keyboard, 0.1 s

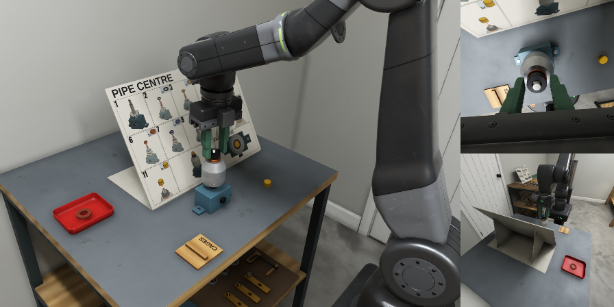R -12 443 755, 0 100 0, 78 0 63, 35. Base. Camera 598, 3 51 86, 100 -5 0

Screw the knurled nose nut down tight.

> w1 q12
